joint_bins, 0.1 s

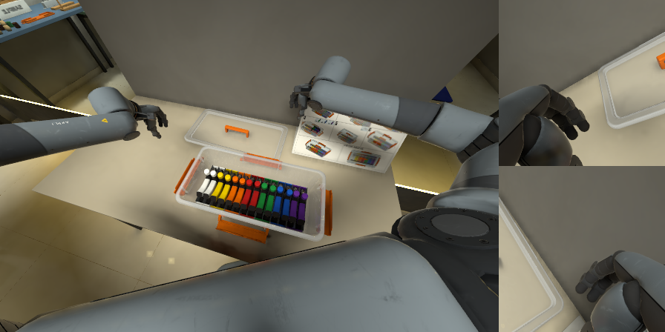R joints 44 78 -52 108 54 -56 55, 632 -315 220, 0 3 -100, 100 -7 0, 55, tips 17 12 124, 27 83 125, 6 84 125, -13 40 66. L joints 80 70 -98 100 57 -35 57, 671 225 186, 2 0 -100, -98 21 -2, 44, tips 17 -17 123, 26 -77 125, 6 -77 124, -13 -40 66. Torso joints 676. Base. Camera 120 -15 659, 55 -11 -83, -20 -98 0

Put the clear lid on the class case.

136 111 120 117 118 121 142 128 128 129 128 128 128 128 128 128 128 128 128 128 128 128 128 128 128 128 128 117 128 128 128 128 128 128 128 128 128 128 128 128 128 128 128 128
